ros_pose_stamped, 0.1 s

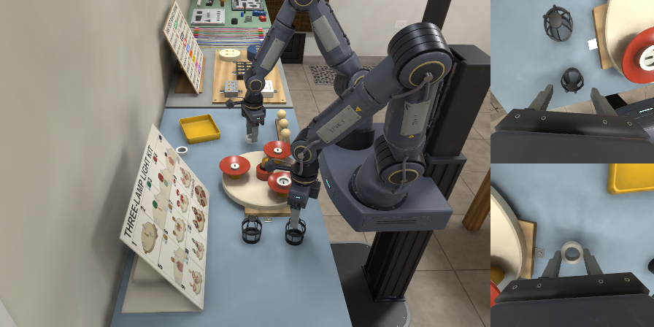R 394 -251 42, 0 0 -100, 30 -95 0, 42. L 303 221 104, 0 0 -100, -38 -92 0, 74. Base. Camera 504 967 854, -6 -79 -61, -100 5 2
right_pose: {position: {x: 0.3942, y: -0.2506, z: 0.0421}, orientation: {x: -0.989, y: -0.150, z: -0.001, w: 0.002}}
right_gripper: {position: 0.0423}
left_pose: {position: {x: 0.3034, y: 0.2215, z: 0.1036}, orientation: {x: 0.981, y: -0.195, z: 0.000, w: 0.000}}
left_gripper: {position: 0.0740}
base: {forward: 0.0000, left: 0.0000, turn_left: 0.000}

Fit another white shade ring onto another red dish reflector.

right_pose: {position: {x: 0.3874, y: -0.2388, z: 0.0858}, orientation: {x: -0.976, y: -0.218, z: -0.001, w: 0.002}}
right_gripper: {position: 0.0307}
left_pose: {position: {x: 0.3031, y: 0.2215, z: 0.1037}, orientation: {x: 0.981, y: -0.195, z: 0.000, w: 0.000}}
